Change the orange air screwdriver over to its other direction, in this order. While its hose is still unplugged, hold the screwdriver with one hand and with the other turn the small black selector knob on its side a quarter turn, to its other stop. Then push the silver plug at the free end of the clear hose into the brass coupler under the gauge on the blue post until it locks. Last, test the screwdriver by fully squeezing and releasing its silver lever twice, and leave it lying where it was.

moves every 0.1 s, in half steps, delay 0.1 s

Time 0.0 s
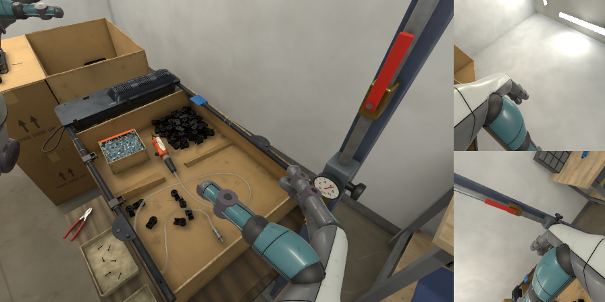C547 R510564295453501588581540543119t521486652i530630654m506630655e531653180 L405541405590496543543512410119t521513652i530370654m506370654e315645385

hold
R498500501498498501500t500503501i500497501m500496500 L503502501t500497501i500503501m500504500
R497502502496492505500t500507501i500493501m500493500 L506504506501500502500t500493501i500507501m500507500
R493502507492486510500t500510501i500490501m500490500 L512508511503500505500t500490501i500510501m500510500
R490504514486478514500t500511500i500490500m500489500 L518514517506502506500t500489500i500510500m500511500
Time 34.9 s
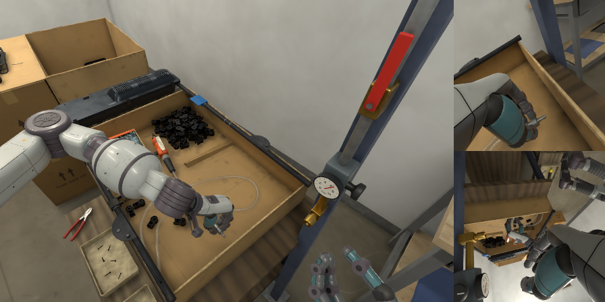C547 R550610287478481596431572499018t521539653i529577655m506577654e523618140 L496689343501599488422493438012t521461654i530429655m506428654e371626388

L517444475472472502500t503485496i499511496
L516450473472470502500
L516458473472470502500
L517460472472472502500
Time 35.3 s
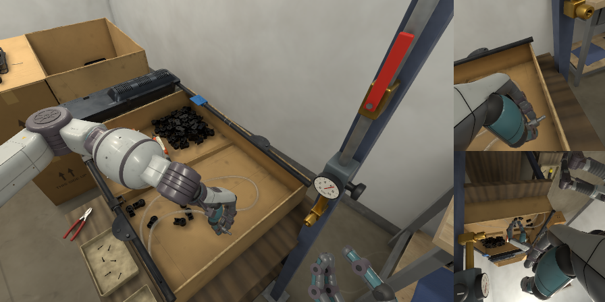C547 R550610287478481596431572499018t521539653i529577655m506577654e523618140 L499676337505595469437479426012t521461654i530429655m506429654e375623387

L518462469473472503500
L520464468472470504500e526494492
L520466468472470504500
L521466467473472503500
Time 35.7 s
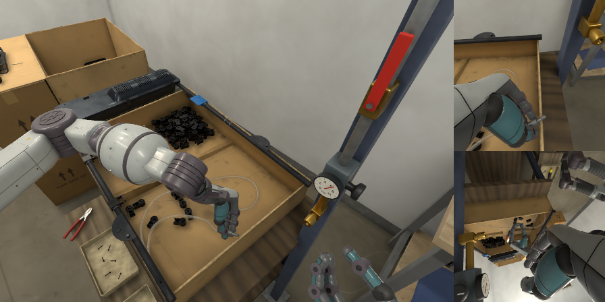C547 R550610287478481596431572499018t521539653i529577655m506577654e523618140 L503667330512587452454462420012t521461654i530429655m506428654e380623386

L520470468472472504500
L521472467472472504500
L522474468473470506500
L524474467473470506500e525500491
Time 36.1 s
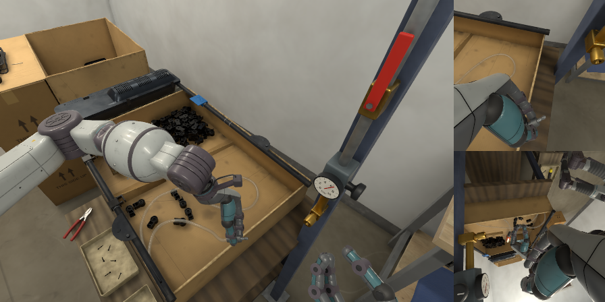C547 R550610287478481596431572499018t521539653i529577655m506577654e523618140 L508660322521576439472445422012t521461654i530429655m506428654e386624384

L524474467473472506500
L525476469473472506500
L526478471473470506500
L527482472472470504500
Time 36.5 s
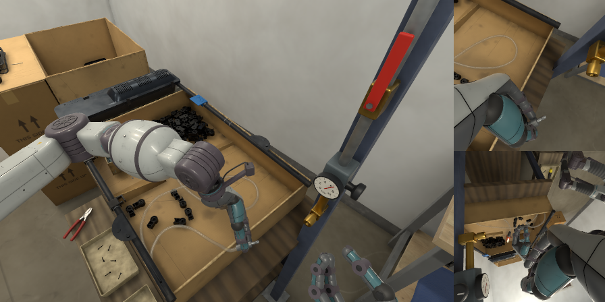C547 R550610287478481596431572499018t521539653i529577655m506577654e523618140 L513654315532564430491429430012t521461654i530429655m506428654e391625381

L530482476472470504500
L531486477473472506500
L532486483472472504500
L536488489472470504500e518512491
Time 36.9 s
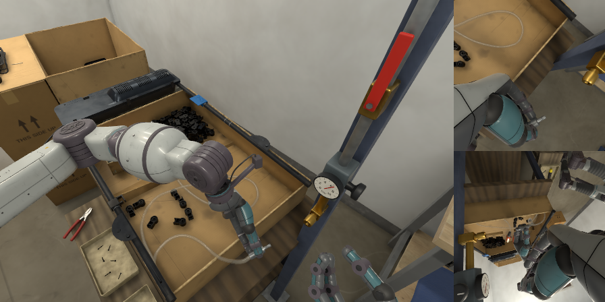C547 R550610287478481596431572499018t521539653i529577655m506577654e523618140 L520650310546552427508416446012t521460654i530429655m506428654e396628379

L544490497473470503500
L553490508474470505500t504484496i500512496
L553494515478476503500t504482495i500514495
L546498522484484501500t504480494i500515494m500504498
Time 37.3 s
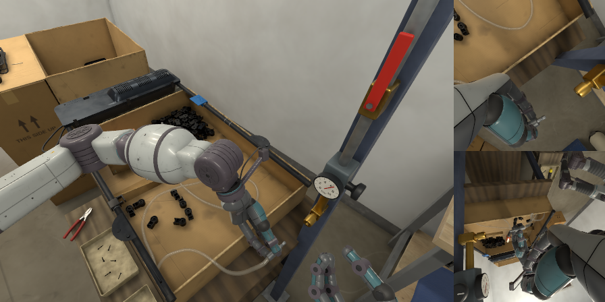C547 R550610287478481596431572499018t521539653i529577655m506577654e523618140 L530647309559539430520408466012t521460654i530429655m506428654e401631376

L536500526491490501500
L527498523m500505498
L518498517
L512500511499498498500
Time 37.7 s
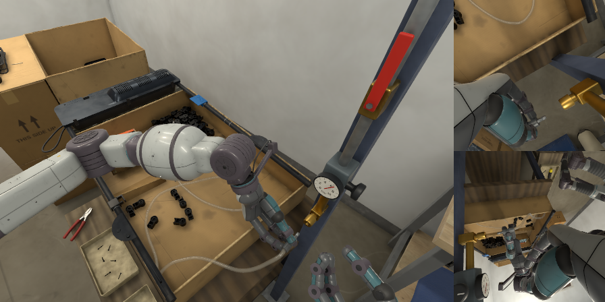C547 R550610288478481596431572499018t521539653i529577655m506577654e523618140 L538647314565535432524406475011t521460654i531429655m506428654e405633374

L507500507
L504500502500498500500
hold
hold
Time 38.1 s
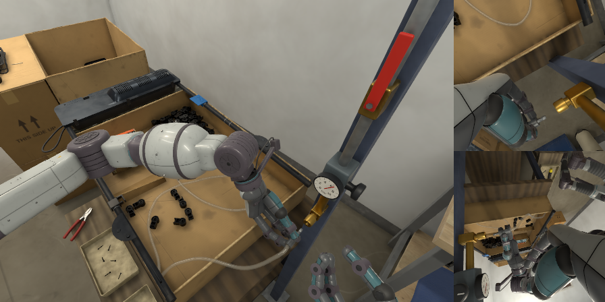C547 R550610287478481596431572499018t521539653i529577655m506577654e523618140 L540647316565534432524406476011t521460654i531429655m506428654e405633373

hold
L503502505
L508504509t505480494i498515494
L513506513
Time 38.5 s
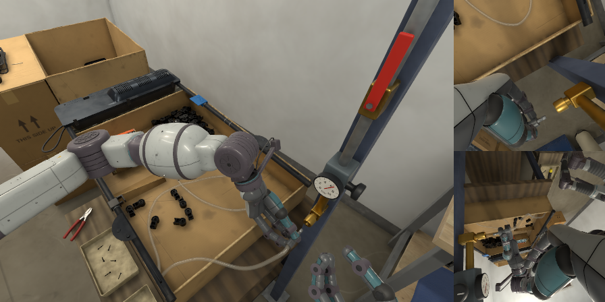C547 R550610287478481596431572499018t521539653i529577655m506577654e523618140 L540647316565534433524406475011t521460654i531429655m506428654e406633373

L517506515500498500500e503496498
L514506514
L509504511
L504502507
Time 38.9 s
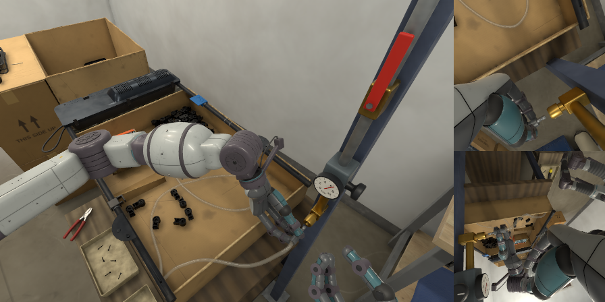C547 R550610287478481596431572499018t521539653i529577655m506577654e523618140 L544648319566534433524406475011t521460654i529429655m506429654e407632372

hold
hold
hold
L504498502502500499500t506471490i500520491m500507497
L506498506t507469489i500522491
